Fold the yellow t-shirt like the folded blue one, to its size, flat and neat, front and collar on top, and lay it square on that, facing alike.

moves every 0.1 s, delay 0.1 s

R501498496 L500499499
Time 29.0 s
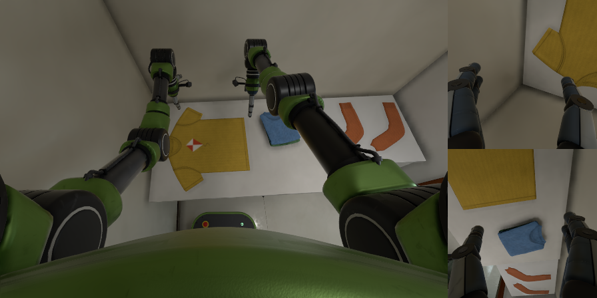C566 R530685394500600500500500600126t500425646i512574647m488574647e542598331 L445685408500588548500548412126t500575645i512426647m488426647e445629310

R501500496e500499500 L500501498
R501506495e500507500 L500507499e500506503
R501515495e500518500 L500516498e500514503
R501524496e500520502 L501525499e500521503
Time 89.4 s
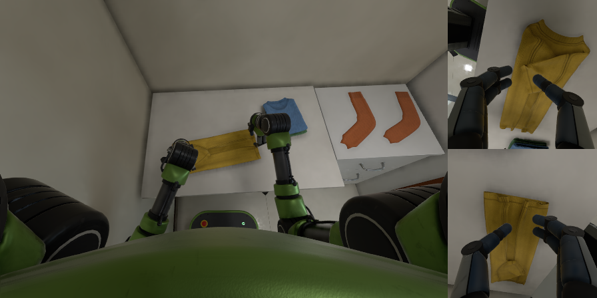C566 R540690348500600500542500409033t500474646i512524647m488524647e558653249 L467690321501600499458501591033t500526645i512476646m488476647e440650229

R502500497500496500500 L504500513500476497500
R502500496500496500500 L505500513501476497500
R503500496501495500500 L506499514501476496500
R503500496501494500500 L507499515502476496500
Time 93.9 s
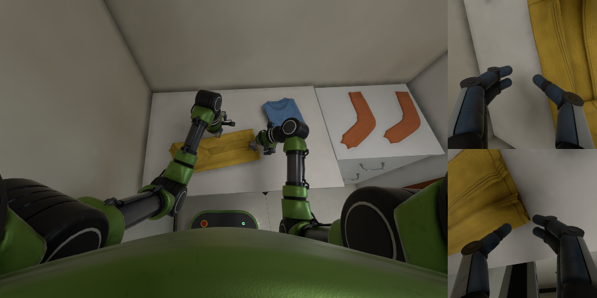C566 R547700337496600504599505486033t500474646i512524647m488524647e558653247 L503692367523586546491549413033t500526645i512476646m488476647e460647278

R500506497500490500500 L498505503491477500500
R500506497500490500500 L497506503492477501500
R500506498501490500500 L498505504493477502500
R500506498501491500500 L499505503493477502500
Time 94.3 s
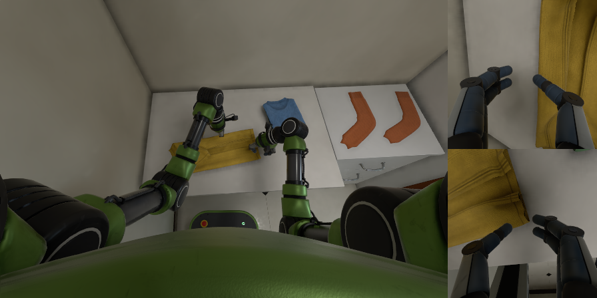C566 R547702337495600504600505497033t500475646i512524647m488524647e558653248 L502693368512590542513540409033t500526645i512476646m488476647e462645282

R500506498501491500500 L500505503494477502500
R500505498500492500500 L501505503494476501500
R500505498500492500500 L503505503495476501500
R499504498500492500500 L505505503495476501500
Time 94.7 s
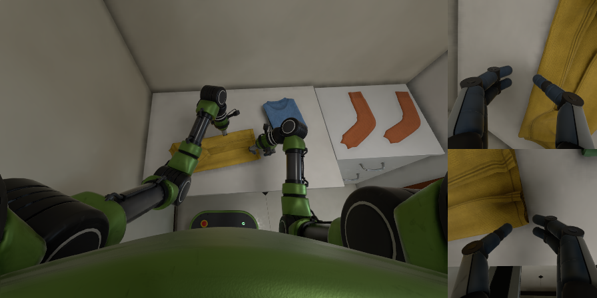C566 R547704336495600504600505507033t500475646i512524647m488524647e559653249 L502696369499593536536534413033t500526645i512476646m488476647e463644285

R499504499501493500500 L507504503495476500500
R499504498501494500500 L509505502495475500500
R500504498500495500500 L511505502496475500500t500499500m500501500
R500503498500495500500 L514505501497476499500
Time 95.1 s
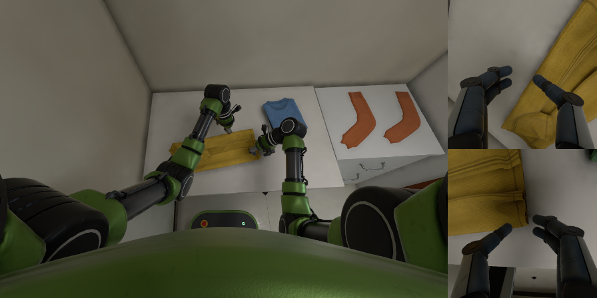C566 R547705336494600504599505514033t500475646i512524647m488524647e559653250 L504697371489595530558530424033t500526645i512476646m488476647e466642288

R500502499500496500500 L515505501497476499500
R500502499500497500500 L517505500497476498500
R500501499500497500500 L518505500497476498500
L520505500497476497500m500499500
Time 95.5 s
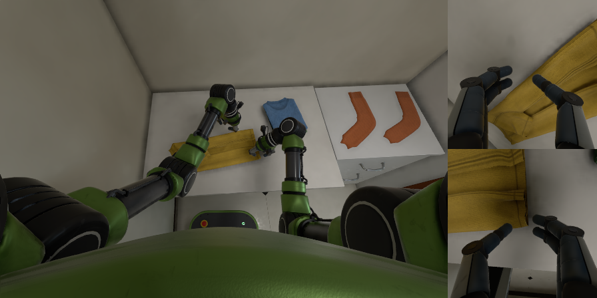C566 R547706336494600504598505519033t500475646i512524647m488524647e559653251 L509699371483596522577527442032t500525645i512476646m488476647e468640291

R499500499 L522505500497476497500
L523506499497476496500
L525506498497476496500
L527506498498476495500
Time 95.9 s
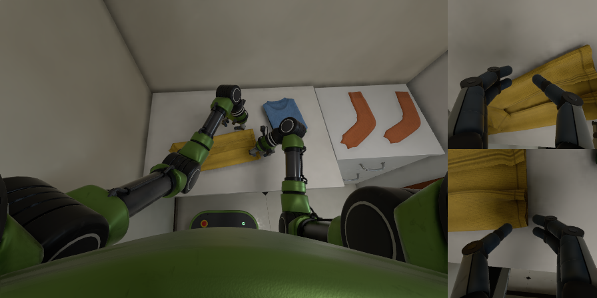C566 R547707336494600504598505520033t500475646i512524647m488524647e559653251 L516701371481597513590523463032t500525645i512476646m488476647e472638293

L528506498498476495500
L529506498498476494500
L530505498498477493500
L530505498498478493500
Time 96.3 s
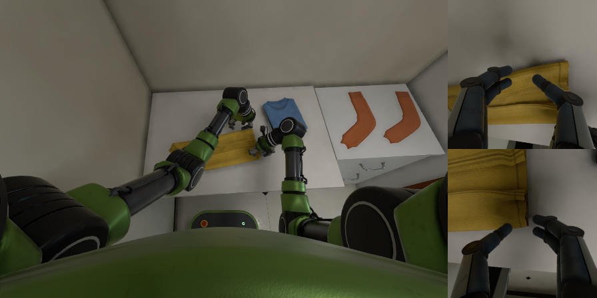C567 R542707333494600504598505521033t500475646i512524647m488524647e554653249 L520704368483598506598517489033t500525645i512476646m488475647e470637292

L529505497498479493500
L526504497499482494500
L522503498499485495500
L517502498500489496500
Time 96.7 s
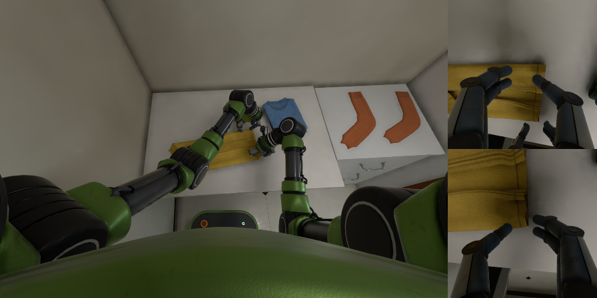C567 R542707333494600504598505521033t500475646i512524647m488524647e554653249 L530706367490599500599510511033t500525645i512476646m488475647e473635292

L513502498500491497500
L508501498
L504500499500497498500
hold
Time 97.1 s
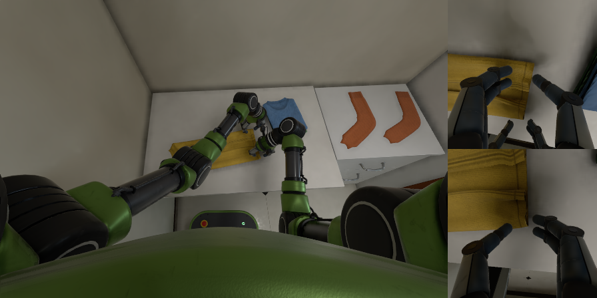C567 R542707333494600504598505521033t500475646i512524647m488524647e554653249 L534707367492600499598508520033t500525645i512476646m488475647e474635292

hold
L499500499500500500500
hold
L499499499
hold
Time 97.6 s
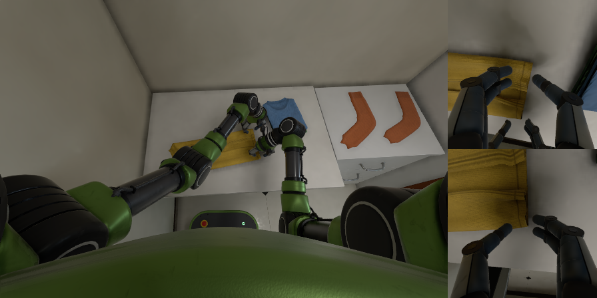C567 R542707333494600504598505521033t500475646i512524647m488524647e554653249 L534707367493600499598507520033t500525645i512476646m488475647e474635292

hold
hold
R499499499 L498498499
hold
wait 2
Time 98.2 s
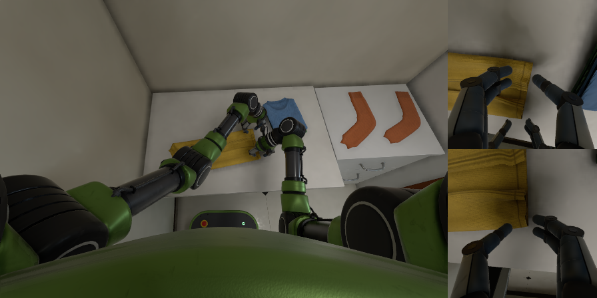C567 R542707333494600504598505521033t500475646i512524647m488524647e554653249 L534707367493600499598507520033t500525645i512476646m488475647e474635292

hold
R499501499 L499501499
R499502499 L500503499
R499505500 L500505499500500501500
R500507500 L501507499
R500508500500500501500 L501508499500500502500
